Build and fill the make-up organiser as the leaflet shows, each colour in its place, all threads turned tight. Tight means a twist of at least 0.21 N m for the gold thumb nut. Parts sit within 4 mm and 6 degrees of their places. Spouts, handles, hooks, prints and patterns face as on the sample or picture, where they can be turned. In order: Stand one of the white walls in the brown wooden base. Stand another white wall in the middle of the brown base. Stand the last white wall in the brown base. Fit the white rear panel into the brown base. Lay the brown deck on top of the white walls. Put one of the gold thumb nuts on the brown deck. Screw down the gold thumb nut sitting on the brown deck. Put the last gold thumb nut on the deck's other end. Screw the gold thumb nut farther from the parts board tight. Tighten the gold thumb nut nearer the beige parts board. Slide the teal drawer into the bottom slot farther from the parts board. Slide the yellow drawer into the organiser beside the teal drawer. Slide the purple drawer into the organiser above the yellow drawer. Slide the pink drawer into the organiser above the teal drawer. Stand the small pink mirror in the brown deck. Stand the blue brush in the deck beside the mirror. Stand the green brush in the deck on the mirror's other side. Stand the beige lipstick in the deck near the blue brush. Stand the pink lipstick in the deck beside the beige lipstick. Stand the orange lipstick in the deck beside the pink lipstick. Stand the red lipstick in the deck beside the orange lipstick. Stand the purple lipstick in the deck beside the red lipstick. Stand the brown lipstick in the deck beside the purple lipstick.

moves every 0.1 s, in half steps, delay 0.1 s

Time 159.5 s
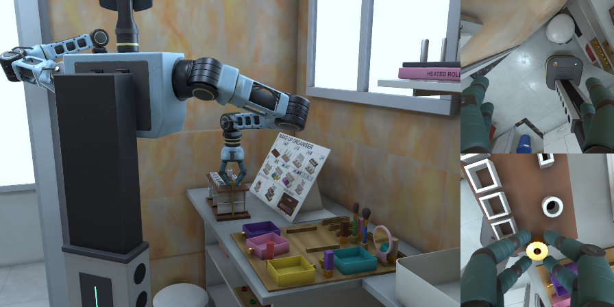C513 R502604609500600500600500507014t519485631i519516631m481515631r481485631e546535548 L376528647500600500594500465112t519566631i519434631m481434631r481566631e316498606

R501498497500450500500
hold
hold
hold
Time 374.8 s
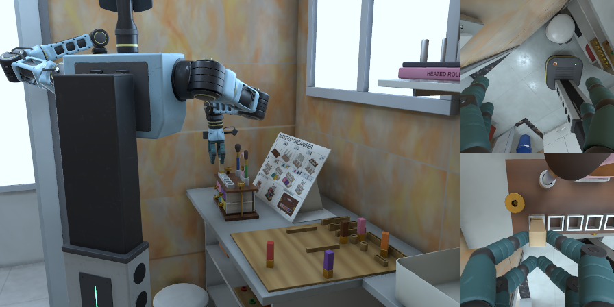C513 R486594653502600499522499403016t518485630i519516631m481506631r481493631e520531585 L376528647500600500594500465112t519566631i519434631m481434631r481566631e316498606

Rt500494500i500506500m500508500r500492500
Rt500494500i500506500m500512500r500489500
Rt500499500i500501500
Rt500501501r500494500
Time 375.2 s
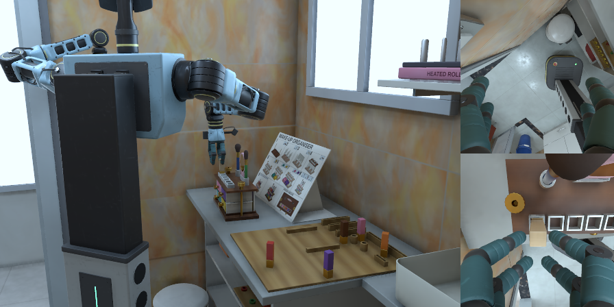C513 R486594653502600499522499403028t518479630i519522631m481515631r481485631e520531585 L376528647500600500594500465112t519566631i519434631m481434631r481566631e316498606

R502496496r500497500
R502484496
R502466496m500501500r500499500
R507440493
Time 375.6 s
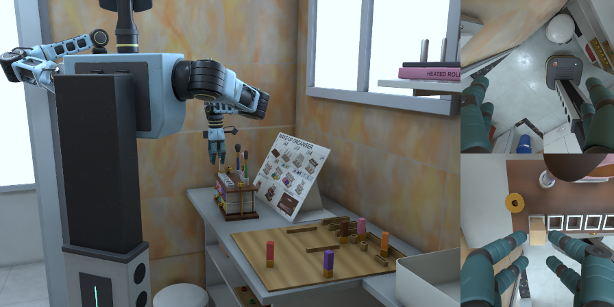C513 R486593653502600499522499403024t518480631i519521631m481519631r481481631e520531585 L376528647500600500594500465112t519566631i519434631m481434631r481566631e316498606

R519422481
R542410462
R566412437
R591422416
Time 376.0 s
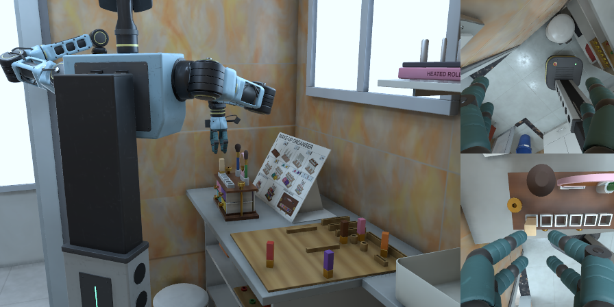C513 R490580649502600500522499403024t518480631i519521631m481520631r481480631e525527584 L376529647500600500594500465112t519566631i519434631m481434631r481566631e316498606

R606436402
R616452396
R620466394
R623482391
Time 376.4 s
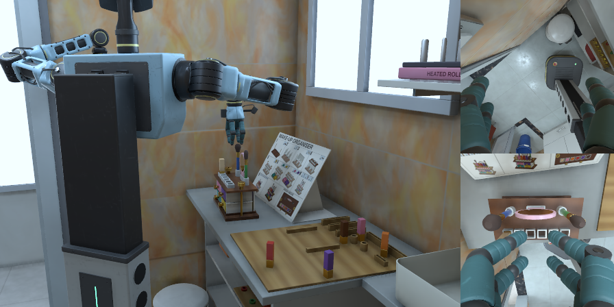C513 R507570634502600501522500403024t518480631i519521631m481520631r481480631e540522569 L376528647500600500594500465112t519566631i519434631m481434631r481566631e316498606

R625496390
R626512392
R624524393498500501500
R622538397
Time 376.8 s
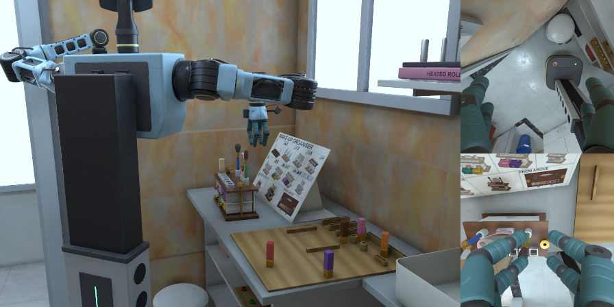C513 R528569616502600500522500403024t518480631i519521631m481520631r481480631e551519546 L376528647500600500594500465112t519566631i519434631m481434631r481566631e316498606

R621546400
R618554402
R616558403
R614562404
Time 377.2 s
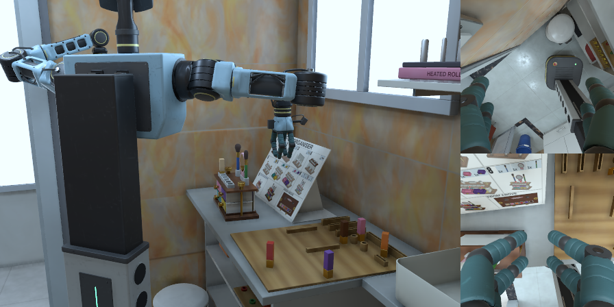C513 R548578599501600500522500403024t518480631i519521631m481520631r481480631e553516525 L376528647500600500594500465112t519566631i519434631m481434631r481566631e316498606

R614564404500500500500
R613568405
R613570405
R611572406
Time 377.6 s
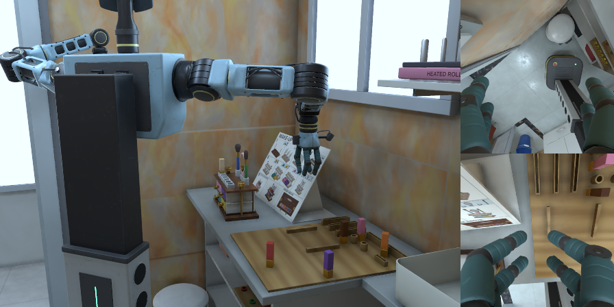C513 R568589583500600500523500403024t518480631i519521631m481520631r481480631e552511513 L376528647500600500594500465112t519566631i519434631m481434631r481566631e316498606

R609574407
R606578409
R603578411
R593574420500498500500
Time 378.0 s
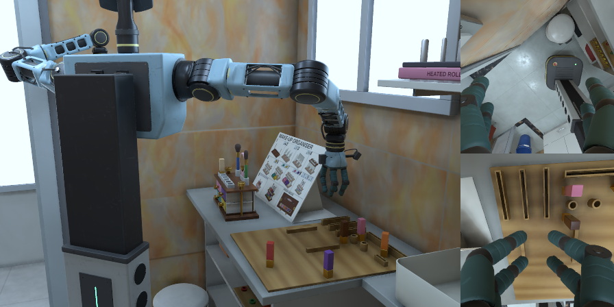C513 R587602567500600500523500403024t518480631i519521631m481520631r481480631e551511510 L376528647500600500594500465112t519566631i519434631m481434631r481566631e316498606

R578564432
R556550450
R533536470501500497500
R515520486
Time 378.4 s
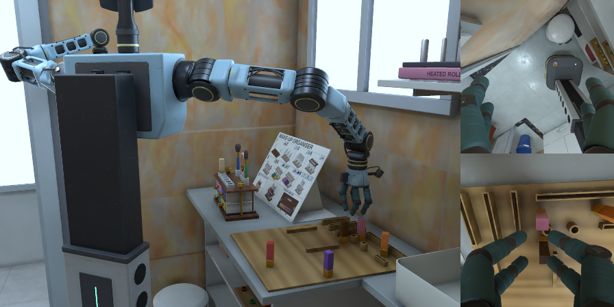C513 R600613556499600500523500403024t518480631i519521631m481520631r481480631e552515514 L377528647500600500594500465112t519566631i519434631m481434631r481566631e316498606

hold
hold
hold
hold
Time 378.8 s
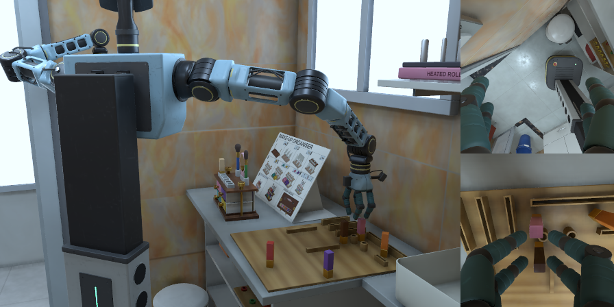C513 R601615555500600500523500403024t518480631i519521631m481520631r481480631e552517515 L376528647500600500594500465112t519566631i519434631m481434631r481566631e316498606

R497498499
R497502499t500498500i500501500m500502500r500498500
R496512500
R494522499
R494528499500502500500
R497528499
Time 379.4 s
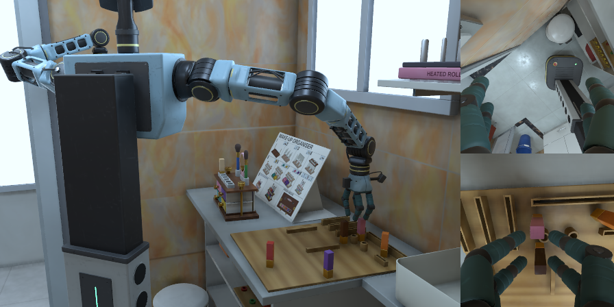C513 R600617555500600500523500403027t518478631i519521631m481522631r481479631e552518515 L376528647500600500594500465112t519566631i519434631m481434631r481566631e316498606

R497524499
R499516498
hold
hold
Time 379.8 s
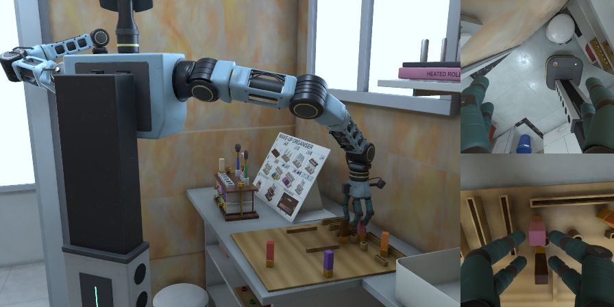C513 R600621555500600500522500403027t518478631i519521631m481522631r481478631e552520517 L377528647500600500594500465112t519566631i519434631m481434631r481566631e316498606

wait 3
R497498499
R496498500
hold
R496498500
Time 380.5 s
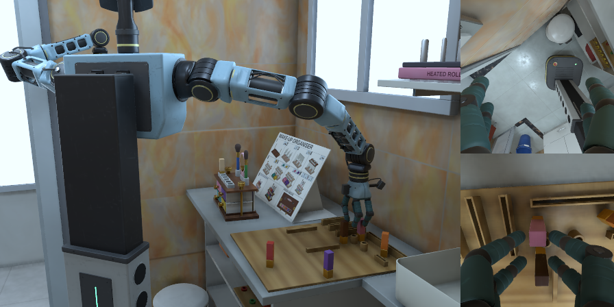C513 R600621555500600500522500403027t518478631i519521631m481522631r481478631e552520518 L376528647500600500594500465112t519566631i519434631m481434631r481566631e316498606

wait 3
Rt500505500i500496500m500496500r500505500
hold
Rt500505500i500496500m500496500
Rt500506500i500496500m500496500r500505500
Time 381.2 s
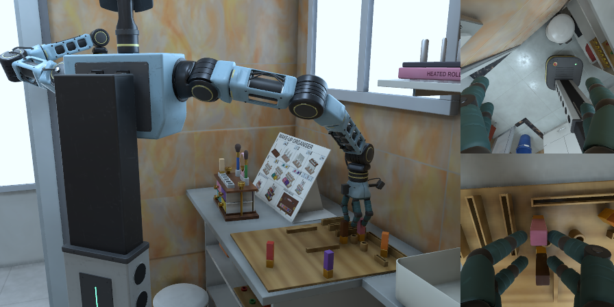C513 R600621556500600500522500403021t518482631i519519631m481519631r481481631e552520517 L376528647500600500594500465112t519566631i519434631m481434631r481566631e316498606

Rt500505500i500496500m500496500r500505500
Rt500501500i500501500m500496500r500505500
Rm500496500r500505500
Rm500496500r500505500
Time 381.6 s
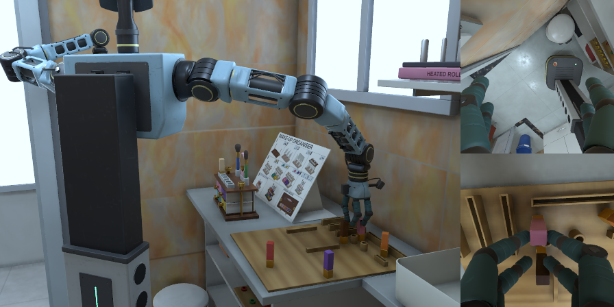C513 R600621556500600500522500403016t518485632i519518631m481515631r481486631e552520517 L376528647500600500594500465112t519566631i519434631m481434631r481566631e316498606

Rm500496500r500505500
Rm500496500r500505500
Rm500496500r500505500
Rm500496500
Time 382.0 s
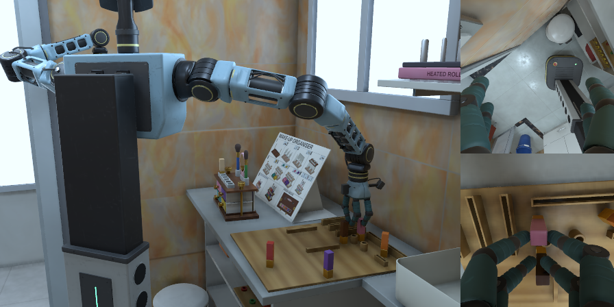C513 R600621556500600500522500403018t518485632i519519631m481511631r481492631e552520517 L376528647500600500594500465112t519566631i519434631m481434631r481566631e316498606

Rm500496500
Rm500495500
Rt500504499i500496499m500496498r500505498
Rt500507497i500491497m500492496r500510495
Rt500510496i500486495m500488493r500514493
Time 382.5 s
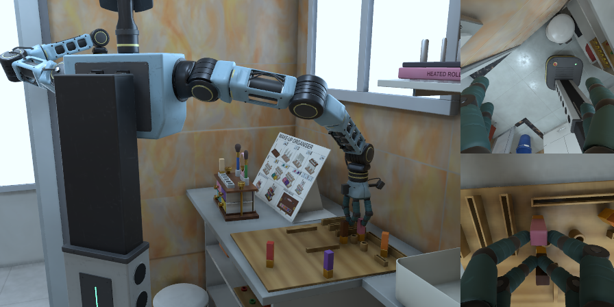C513 R600621556500600500522500403017t518485631i519519631m481507632r481494632e552520517 L376528647500600500594500465112t519566631i519434631m481434631r481566631e316498606

hold
hold
hold
R499484498
R496468500
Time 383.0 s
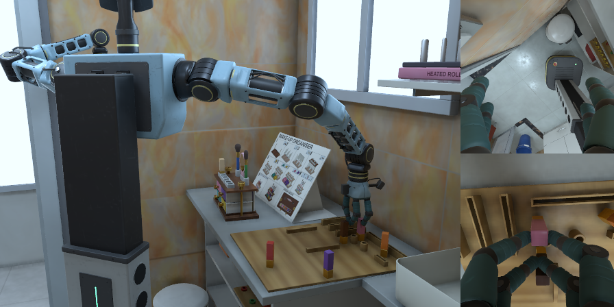C513 R600621556500600500522500403014t518487630i519518631m481507630r481495631e552520517 L376528647500600500594500465112t519566631i519434631m481434631r481566631e316498606

R486440511
R469416526
R447400548
R427394568
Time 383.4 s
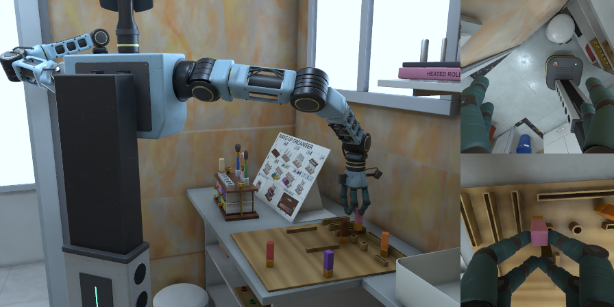C513 R597611559500600500522500403014t518487630i519518631m481507630r481495631e552515514 L377528647500600500594500465112t519566631i519434631m481434631r481566631e316498606

R412398582
R403406590
R401412594
R397416596499494503500
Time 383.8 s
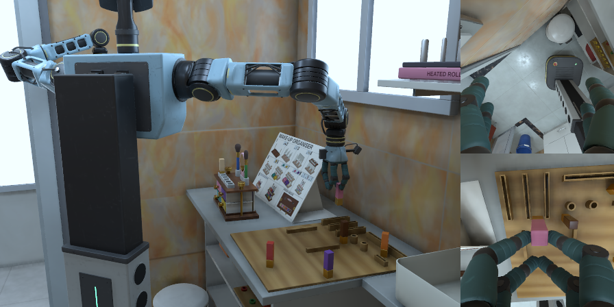C513 R583594572501600500522500403014t518487630i519518631m481507630r481495631e551510509 L376528647500600500594500465112t519566631i519434631m481434631r481566631e316498606

R396418597499476503500
R393418596500454500500
R393418596500438500500e514520560
R391420593500432500500e512520571
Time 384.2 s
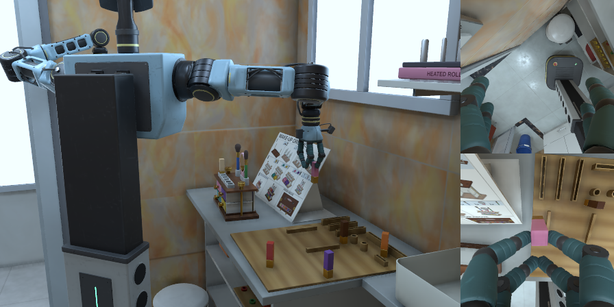C513 R566581589501600500538499407014t518487630i519518631m481507630r481495631e552511514 L376528647500600500594500465112t519566631i519434631m481434631r481566631e316498606

R391422593499430498500e510518586
R387428591499428498500
R382436591499428498500
R377446590500428500500
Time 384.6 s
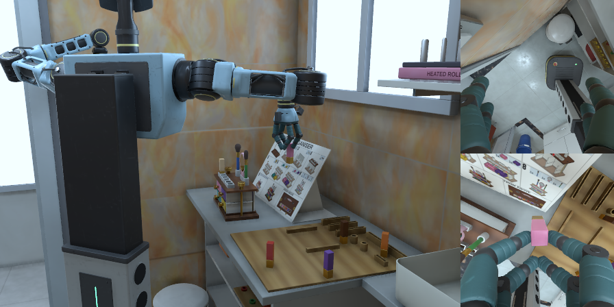C513 R547568605502600500572498431014t518487630i519518631m481507630r481495631e554515527 L376528647500600500594500465112t519566631i519434631m481434631r481566631e316498606

R371458588500430500500
R368470586500430500500
R364482584500430500500
R362496580500430500500
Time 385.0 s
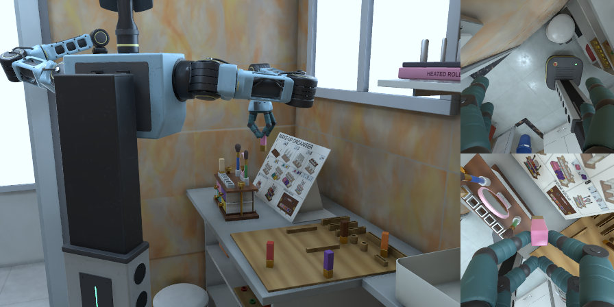C513 R526561621503600500594497466014t518487630i519518631m481507630r481495631e551518547 L376528647500600500594500465112t519566631i519434631m481434631r481566631e316498606

R364514577502430499500
R371536572502432499500
R389566561503444501500
R411590549503458501500
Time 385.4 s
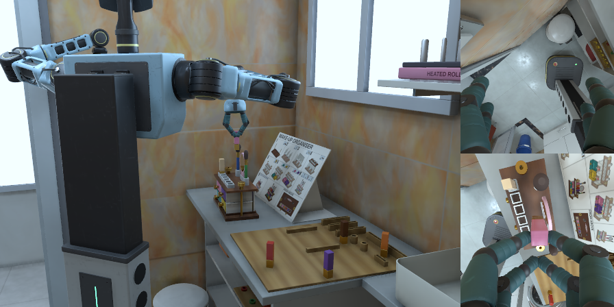C513 R503564635504600500600496507014t518487630i519518631m481507630r481495631e542520568 L376528647500600500594500465112t519566631i519434631m481434631r481566631e316498606

R439608534503476501500
R463610521503488501500
R484592508t500507498i500486495
R496566500
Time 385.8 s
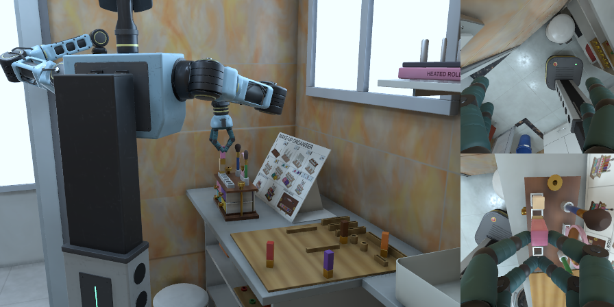C513 R492581641504600501598496522014t518487630i519518631m481507630r481495631e533526576 L376528647500600500594500465112t519566631i519434631m481434631r481566631e316498606

R502538496
hold
hold
hold
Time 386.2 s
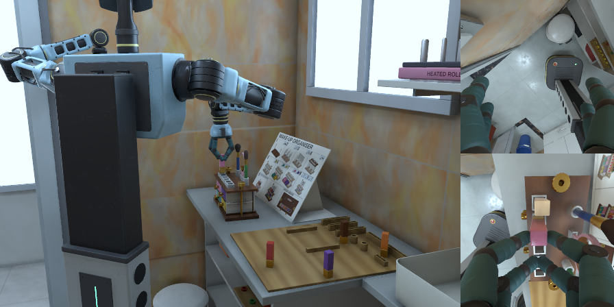C513 R492588641503600502598496522014t518487631i519517630m481507630r481495631e532530576 L376528647500600500594500465112t519566631i519434631m481434631r481566631e316498606

hold
hold
hold
R504500495
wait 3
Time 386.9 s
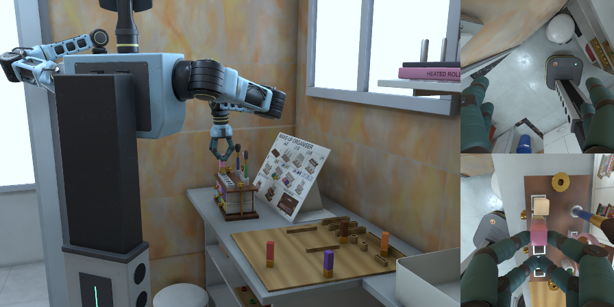C513 R492588641503600502598496522014t518487631i519517630m481507630r481495631e532530576 L376528647500600500594500465112t519566631i519434631m481434631r481566631e316498606

hold
R503500498501500502500
R508502497500500504500
R510506496500500507500
R507508496
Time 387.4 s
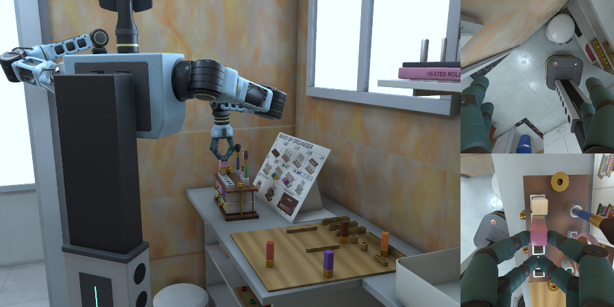C513 R493589641502600502598498521014t518487631i519517630m481507630r481495631e533530575 L376528647500600500594500465112t519566631i519434631m481434631r481566631e316498606

R503512498
R501512497
R501514497
R501512497
